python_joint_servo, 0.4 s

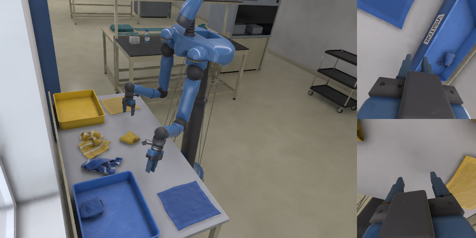R joints -8 -3 119 0 -115 -24, 401 -168 919, 2 1 -100, 54 -84 1, 72. L joints 39 16 101 1 -91 73, 498 550 976, 35 27 -90, 85 31 43, 30. Torso joints 736. Base. Camera 951 1563 2045, -43 -73 -54, -89 44 11
right.servo_j([-0.147, -0.052, 2.077, 0.002, -2.005, -0.427])
right.gripper.move(0.072)
left.servo_j([0.682, 0.288, 1.760, 0.016, -1.591, 1.271])
left.gripper.move(0.030)
torso.move(0.736)
base.move(0.000, 0.000, 0.000)

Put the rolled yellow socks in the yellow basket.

right.servo_j([-0.318, -0.001, 2.042, 0.011, -1.975, 0.035])
right.gripper.move(0.079)
